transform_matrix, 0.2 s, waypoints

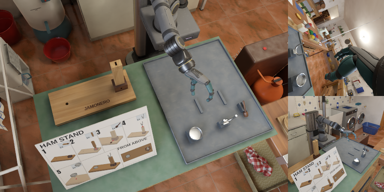R 646 -115 258, 59 -7 -81, 72 51 48, 57, tips 13 4 105, 18 74 105, 3 74 105. Base. Camera 895 -456 1087, -36 14 -92, 34 94 1
matrix: -0.379 0.717 0.585 0.646 0.859 0.508 -0.066 -0.115 -0.345 0.478 -0.808 0.258; gripper: 0.057; thumb: 0.013 0.004 0.105; index: 0.018 0.074 0.105; middle: 0.003 0.074 0.105
base: 0.000 0.000 0.000

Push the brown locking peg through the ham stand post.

matrix: -0.518 0.600 0.610 0.671 0.714 0.696 -0.078 -0.064 -0.471 0.395 -0.789 0.224; gripper: 0.058; index: 0.018 0.075 0.105
